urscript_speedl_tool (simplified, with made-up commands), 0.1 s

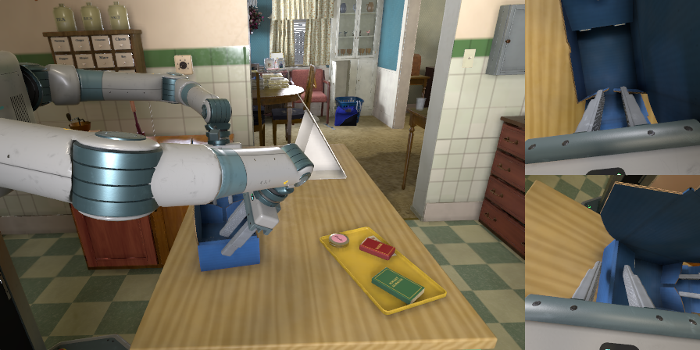R -98 445 661, -57 80 19, -16 -33 93, 45. L -133 443 875, 1 97 -24, -98 -3 -17, 35. Base. Camera 523, -1 39 92, 100 3 0

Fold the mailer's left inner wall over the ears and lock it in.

right: speedl(in_tool([-0.033, 0.010, 0.044, 0.78, -0.06, 0.46]), a=5)
right: rq_move(165)
left: speedl(in_tool([-0.007, -0.002, 0.000, 0.00, 0.00, 0.00]), a=5)
left: rq_move(186)
set_base([0.000, 0.000, 0.00])
